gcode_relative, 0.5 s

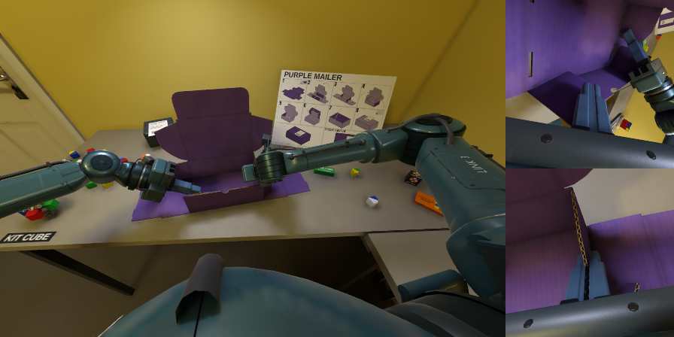R 500 -121 33, 65 -2 -76, -1 -100 1, 2. L 438 73 74, -2 -82 -58, -1 -57 82, 0. Base. Head -13 43. Camera 108 -18 444, 71 -16 -69, -22 -98 0

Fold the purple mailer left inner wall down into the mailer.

T1 G91 G1 X0.0 Y0.0 Z0.0 A0.0 B0.0 C0.0 S0.0
T2 G91 G1 X45.3 Y83.1 Z20.6
